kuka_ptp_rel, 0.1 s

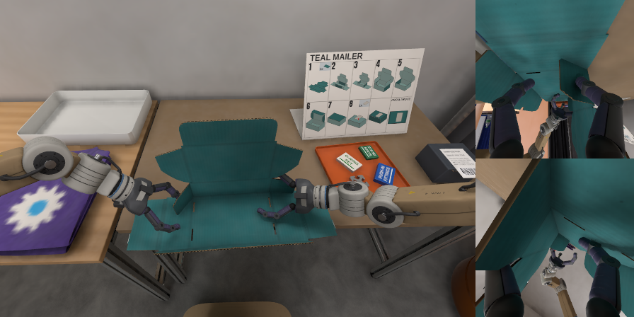R joints 64 36 -122 80 22 17 -58, 436 -83 39, 31 87 -38, -85 7 -52, 81, tips 0 -50 147, 0 48 147. L joints 61 46 -81 94 -51 6 -48, 381 158 48, 2 -62 -79, 100 3 1, 69, tips 0 44 146, 0 -42 147. Torso joints 533. Base. Head -1 49. Camera 96 -1 599, 65 -1 -76, -2 -100 0

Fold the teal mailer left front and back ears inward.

R: GRIP(97.5)
L: PTP_REL {A1 -0.29, A2 -1.09, A3 0.07, A4 0.82, A5 0.17, A6 -1.48, A7 1.20}
L: GRIP(67.2)
L: SET_thumb({thumb_x 0.0, thumb_y -1.0, thumb_z 0.0})
